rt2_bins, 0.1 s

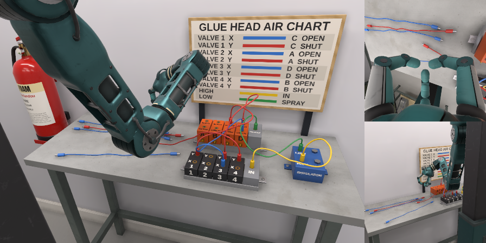R 499 48 147, 9 37 -93, -32 -87 -38, 19, tips 0 -20 135, 14 8 134, -14 8 134. Base. Camera -189 -326 534, 80 35 -48, 37 -93 -5

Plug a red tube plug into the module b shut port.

0 129 136 109 129 126 141 231 128 128 128 128 128 128 128 128 128 128 128 128
